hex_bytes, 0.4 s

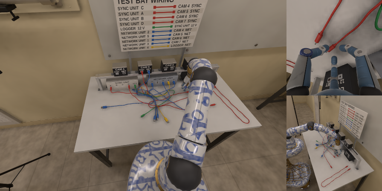R 360 692 646, 13 99 4, -44 3 90, 32, tips 0 -24 147, 20 12 147, -21 12 147. Base. Head -8 50. Camera 1524, 0 77 64, 100 0 0

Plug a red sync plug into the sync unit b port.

8037F38A8804804813CE28008238007D97E57F482A7FB7FD800800800800800
